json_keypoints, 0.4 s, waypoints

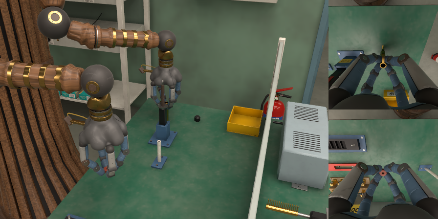R 713 -84 908, 0 0 -100, 35 94 0, 14, tips 0 -17 178, 17 -1 178, 0 16 178, -17 0 178. L 483 395 842, 0 0 -100, -94 35 0, 12, tips 0 16 178, 16 0 178, 1 -16 178, -16 0 179. Camera 1369 -505 1550, -61 61 -50, 71 70 -1
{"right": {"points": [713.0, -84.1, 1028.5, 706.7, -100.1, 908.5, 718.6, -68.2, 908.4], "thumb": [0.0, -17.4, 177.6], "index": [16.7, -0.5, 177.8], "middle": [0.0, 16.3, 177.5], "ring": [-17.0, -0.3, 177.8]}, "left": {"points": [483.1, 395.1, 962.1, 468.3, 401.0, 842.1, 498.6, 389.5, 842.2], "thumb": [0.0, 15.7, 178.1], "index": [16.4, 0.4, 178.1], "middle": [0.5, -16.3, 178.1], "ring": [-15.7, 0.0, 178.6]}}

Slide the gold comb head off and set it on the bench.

{"right": {"points": [713.0, -83.9, 1028.5, 709.2, -93.3, 908.6, 716.2, -74.6, 908.5], "thumb": [0.0, -0.2, 167.3], "index": [-9.3, 1.3, 161.1], "middle": [-1.3, -7.7, 162.4], "ring": [9.5, -2.9, 160.3]}, "left": {"points": [482.7, 394.9, 962.6, 466.9, 401.0, 842.5, 499.1, 389.3, 842.6], "thumb": [0.0, 17.5, 178.2], "index": [17.7, 0.5, 178.4], "middle": [0.5, -17.8, 178.3], "ring": [-17.1, 0.1, 178.8]}}
